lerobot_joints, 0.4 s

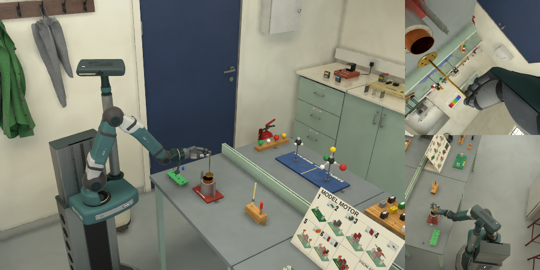R joints -72 15 130 -55 -92, 271 552 263, 81 58 3, -58 81 -3, 1, tips 16 38 125, 24 55 126, 7 54 126. Torso joints 584. Base. Camera 1580 -633 1281, -67 59 -46, 65 76 1
{"j1.pos": -72.4, "j2.pos": 14.7, "j3.pos": 130.2, "j4.pos": -55.1, "j5.pos": -92.3, "grip.pos": 1, "thumb_x.pos": 15.6, "thumb_y.pos": 38.3, "thumb_z.pos": 125.0, "index_x.pos": 24.3, "index_y.pos": 54.9, "index_z.pos": 125.6, "middle_x.pos": 7.0, "middle_y.pos": 54.0, "middle_z.pos": 125.6, "t1.pos": 583.7, "forward.pos": 0.0, "left.pos": 0.0, "turn_left.pos": 0.0}

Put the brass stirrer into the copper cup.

{"j1.pos": -73.9, "j2.pos": 16.2, "j3.pos": 131.2, "j4.pos": -57.5, "j5.pos": -92.3, "grip.pos": 0, "thumb_x.pos": 15.5, "thumb_y.pos": 44.3, "thumb_z.pos": 123.3, "index_x.pos": 23.4, "index_y.pos": 52.5, "index_z.pos": 124.8, "middle_x.pos": 6.6, "middle_y.pos": 50.7, "middle_z.pos": 124.1, "t1.pos": 583.7, "forward.pos": 0.0, "left.pos": 0.0, "turn_left.pos": 0.0}
